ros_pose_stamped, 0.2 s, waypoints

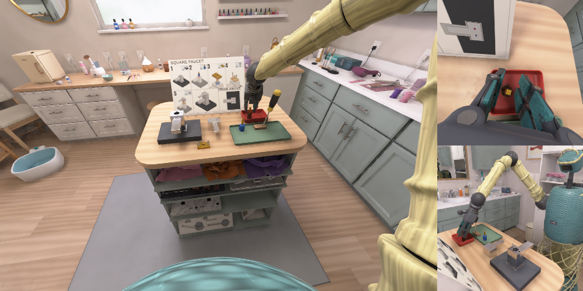R 892 -227 70, 49 -8 -87, -17 -99 -1, 30. Base. Camera 132 -34 463, 76 -2 -65, -4 -100 -2
pose: {position: {x: 0.8918, y: -0.2266, z: 0.0700}, orientation: {x: 0.963, y: -0.083, z: 0.255, w: 0.018}}
gripper: {position: 0.0299}
base: {forward: 0.0000, left: 0.0000, turn_left: 0.000}

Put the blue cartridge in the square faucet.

pose: {position: {x: 0.8903, y: -0.2242, z: 0.0925}, orientation: {x: 0.964, y: -0.075, z: 0.254, w: 0.017}}
base: {forward: -0.0004, left: 0.0001, turn_left: 0.001}
